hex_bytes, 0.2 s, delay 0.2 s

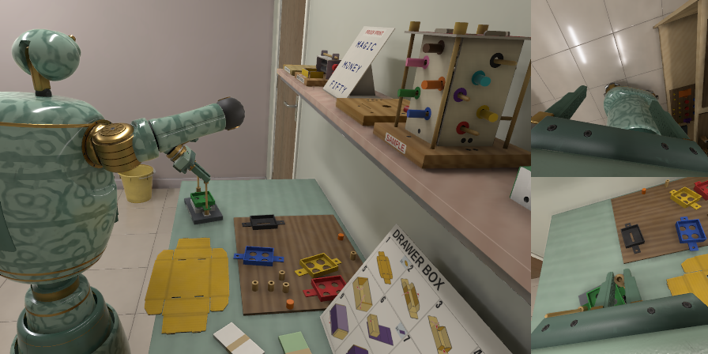R -186 513 1170, 70 70 9, 13 0 -99, 16. L -626 757 1297, 0 100 0, 92 0 -38, 110. Base. Camera 1482, 2 40 92, 100 -4 0

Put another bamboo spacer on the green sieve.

6D47FF92C800800800FF0800800800800800800000800800800
